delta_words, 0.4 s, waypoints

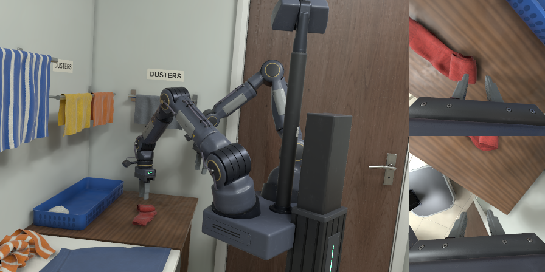R 13 359 1586, -10 99 14, -56 -17 81, 40. L -220 491 1581, 4 100 -6, -53 7 85, 33. Base. Camera 552, 1 13 99, 100 -8 0

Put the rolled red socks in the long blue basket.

R left 1 L left 2 near 1 tipaway 0 B500500500
